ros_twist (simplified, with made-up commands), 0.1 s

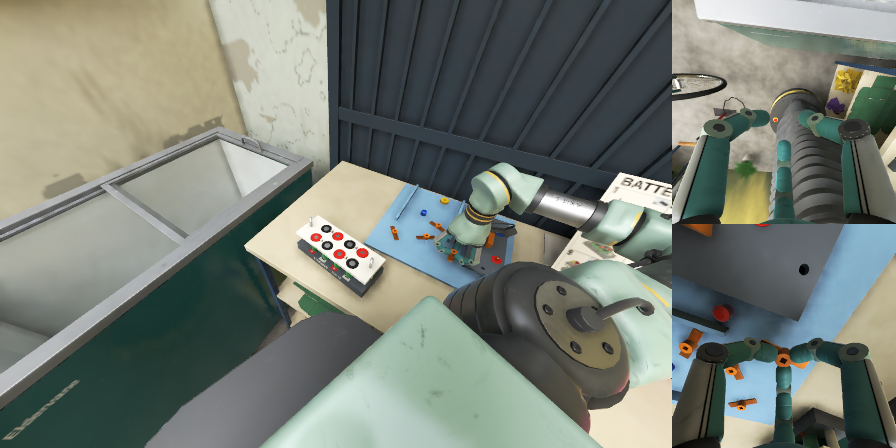R 181 -534 871, 0 0 -100, -22 98 0, 15, tips 0 -16 132, 13 8 132, -13 7 132. L 391 329 1064, -1 0 -100, 83 -56 -1, 39, tips 0 28 147, 24 -14 147, -24 -14 147. Base. Head -37 47. Camera 86 -49 1391, 54 -41 -73, -60 -80 0

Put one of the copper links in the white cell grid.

right_twist: {linear: {x: 0.121, y: 0.112, z: 0.065}, angular: {x: 0.03, y: -0.03, z: 0.69}}
right_gripper: {position: 0.000}
right_thumb: {thumb_x: 0.000, thumb_y: 0.000, thumb_z: 0.000}
right_index: {index_x: 0.000, index_y: 0.000, index_z: 0.000}
right_middle: {middle_x: 0.000, middle_y: 0.000, middle_z: 0.000}
left_twist: {linear: {x: 0.000, y: 0.000, z: 0.000}, angular: {x: 0.00, y: 0.00, z: 0.00}}
left_gripper: {position: 0.039}
left_thumb: {thumb_x: 0.000, thumb_y: 0.000, thumb_z: 0.000}
left_index: {index_x: 0.000, index_y: 0.000, index_z: 0.000}
left_middle: {middle_x: 0.000, middle_y: 0.000, middle_z: 0.000}
cmd_vel: {linear: {x: 0.000, y: 0.000}, angular: {z: 0.00}}
head: {pan: 0.00, tilt: 0.00}
